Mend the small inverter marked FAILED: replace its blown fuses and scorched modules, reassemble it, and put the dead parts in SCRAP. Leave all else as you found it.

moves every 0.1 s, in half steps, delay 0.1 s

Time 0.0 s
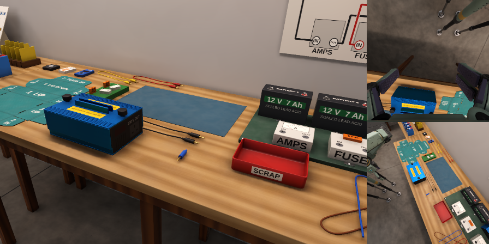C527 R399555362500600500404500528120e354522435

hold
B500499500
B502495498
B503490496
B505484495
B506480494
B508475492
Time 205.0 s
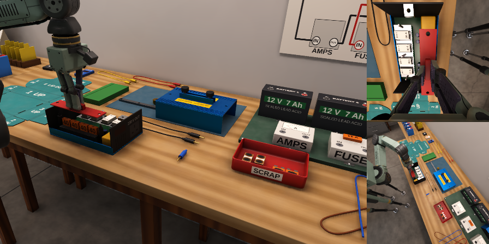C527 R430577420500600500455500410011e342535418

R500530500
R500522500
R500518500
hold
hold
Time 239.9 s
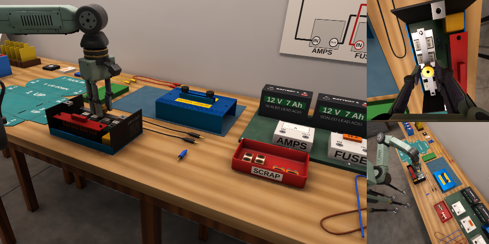C527 R443586435501600500460500408032e353531426

R500500500500384500500e500500500
R500500500500380500500e500500500
R500500500500382500500e499496497
R500500500498382499500e500500500
R500498500498382499500e500500500
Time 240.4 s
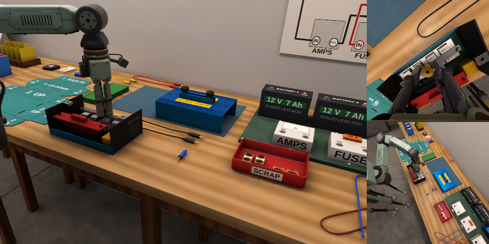C527 R443586435501600500565500424032e353531425

R500500500500382500500e499496497
R500500500500380500500e502502501
R500500500500380500500e500508504
R500500500498380499500e501496498
R500500500498384499500e501498498
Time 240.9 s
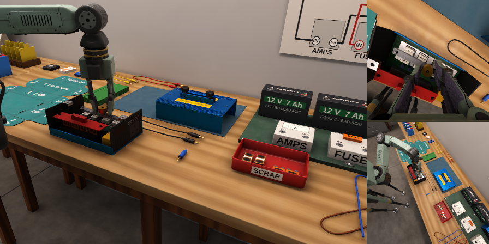C527 R443586435501600500597499525032e353531425

R500498500499380502500e499492497
R500500500499398502468e501502503
R500500500500480500500e501528514
R500500500500570500500
R500502500500610500500
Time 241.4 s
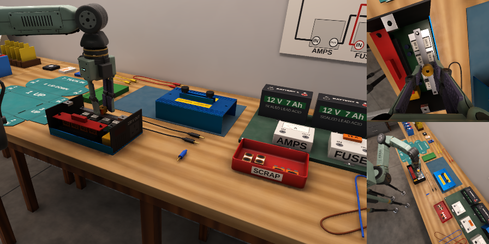C527 R443586435500600500579500561024e353536428

R502502501500620500500e503540518
R502502501501618498500e504522509
R502502501501620498500e498502499
R502502501501620498500e500504500
R502502501501620498500e500502500
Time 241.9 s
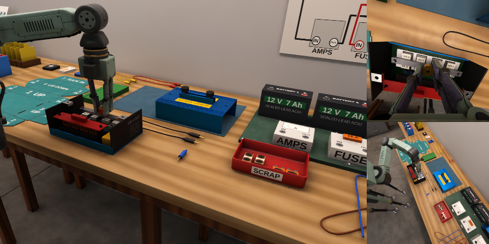C527 R442586435500600500589500454023e354541430

R502502501501618498500e500502500
R502502501501618498500e500504500
R502502501500618500500e498498499
R502502501500620500500e501504503
R503502499501622498500e501496498
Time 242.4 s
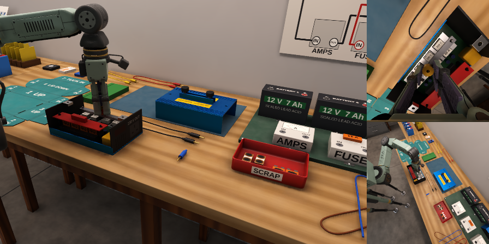C527 R442586435500600500498500400023e354542430

R503502499501620498500e500500500
R503502499501620498500e500502500
R501502498501616498500e500492496
R501502498501620498500e498502499
R501502498501618498500e498502499
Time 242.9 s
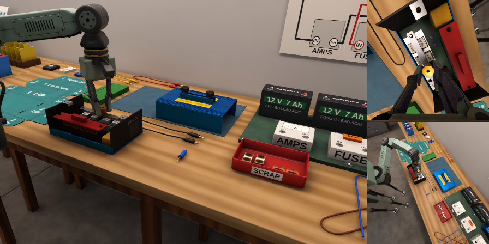C527 R443586435500600500409500459023e354541430

R501502498501618498500e498496496
R501502498501620498500e498502499
R500502500501618498500e497502498
R500502500500618500500e496510502
R500502500500620500500
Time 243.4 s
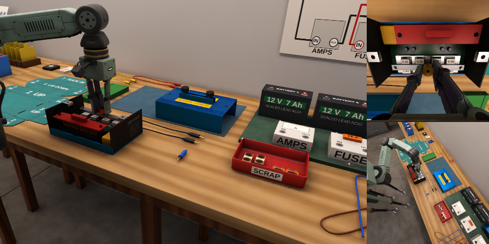C527 R443586435500600500423500564023e354541430

R500502500500612500500
R500502500500570500500
R500502500500528500500
hold
hold
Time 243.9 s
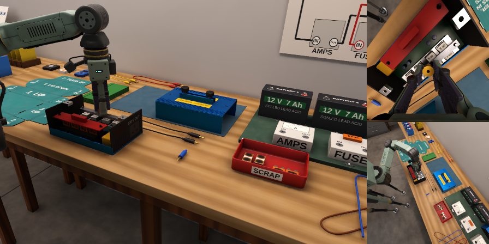C527 R443586435500600500466500594023e355548433

R499502502500450500510e491472488
R499502502500400500508
R500500500500384500500
R500500500500382500500
R500500500500382500500
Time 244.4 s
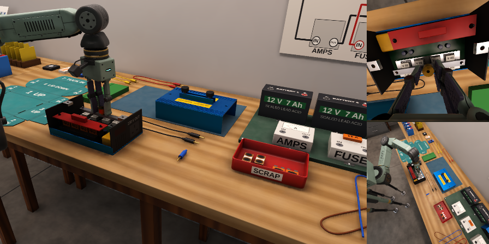C527 R443586435500600500409500541031e353537429

R500500500499396497469e493448472
R500500500501482498500
R498500499500570500500
R500500500500610500500
R501500503500618500500
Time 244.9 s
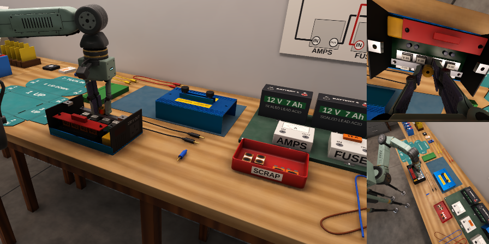C527 R443586435501600500411500545024e353538429

R500500500500620500500e510552522
R499500502500614500500
R502500501501570498500
R502500501501528498500
hold
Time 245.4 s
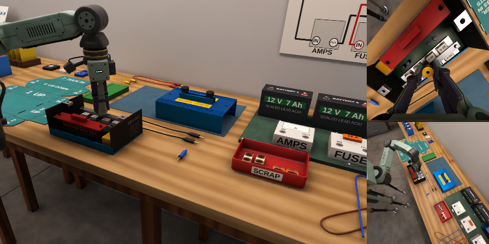C527 R442586435500600500465500594023e355548433

hold
R502500501500504500515
hold
hold
hold
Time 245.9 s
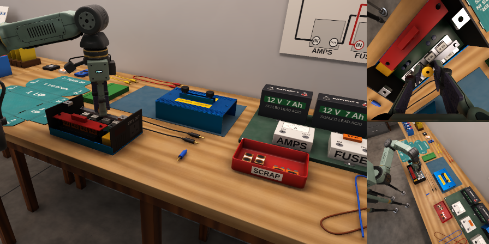C527 R443586435500600500467500594036e355548433

hold
hold
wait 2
R500470500500498500500e500470493
R504440500500492500500e502430482
R524430507500462500500e519412484
